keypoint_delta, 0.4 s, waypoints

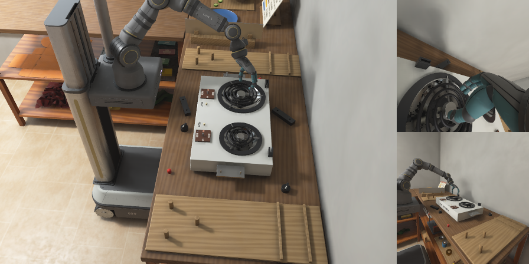R 195 996 1171, -9 99 -8, 65 0 -76, 49, tips 13 9 104, 17 70 105, 3 70 105. Base. Camera 1140, 0 74 67, 100 0 0

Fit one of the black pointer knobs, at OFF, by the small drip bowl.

R500500501497500503503500496t500499500i500500500m500500500 B500485500
